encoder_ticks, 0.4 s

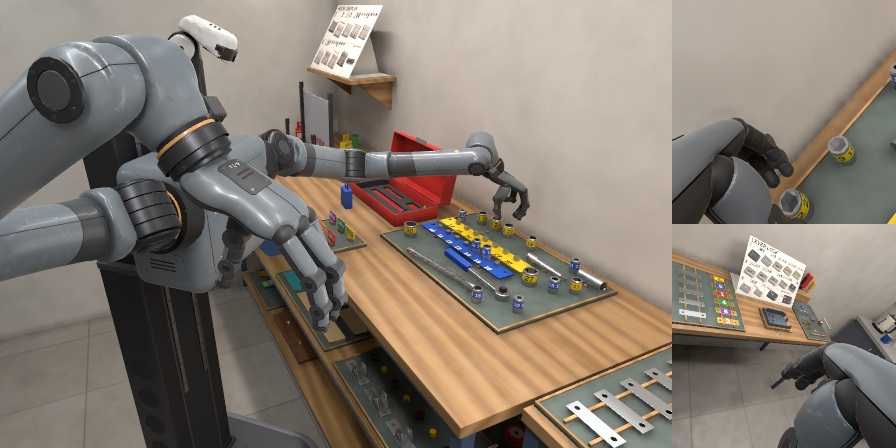R joints 121 124 -88 105 -76 86 -172, 423 -398 1198, 0 0 -100, 100 0 0, 96, tips 17 -13 122, 29 106 123, 6 107 125, -18 107 121. L joints 28 65 -13 75 48 -68 33, 631 586 888, -2 -2 -100, -87 -50 3, 41, tips 17 -18 123, 26 -76 125, 6 -75 125, -13 -40 66. Torso joints 577. Base. Camera 621 -750 1453, -33 85 -42, 94 35 -2
3427,3455,1049,3245,1185,3022,94,96,17,-13,122,29,106,123,6,107,125,-18,107,121,2365,2783,1896,2905,2591,1277,2423,41,17,-18,123,26,-76,125,6,-75,125,-13,-40,66,577,0,0,2048

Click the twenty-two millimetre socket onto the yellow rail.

3427,3455,1048,3245,1185,3022,94,96,17,-13,122,29,106,124,6,107,125,-18,107,121,2404,2775,1881,2835,2596,1293,2383,41,17,-18,123,27,-76,125,6,-75,125,-13,-40,66,577,0,0,2048
